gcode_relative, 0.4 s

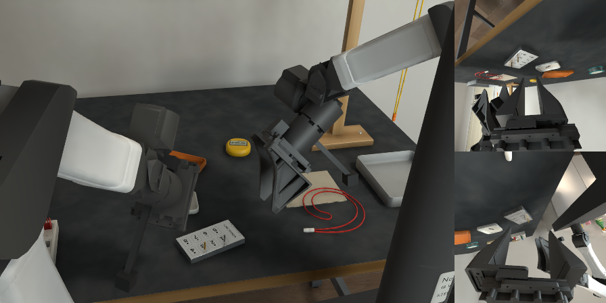R 368 -50 88, -17 74 -65, -93 9 34, 75. L 336 128 96, 59 -40 -70, 55 84 -2, 24. Camera -275 232 621, 81 -25 -53, -28 -96 2

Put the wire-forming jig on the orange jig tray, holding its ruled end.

T1 G91 G1 X22.5 Y37.8 Z-28.2 A0.0 B-16.6 C14.3 S75.0
T2 G91 G1 X-2.2 Y-12.8 Z-17.4 A3.2 B0.4 C-2.2 S23.7
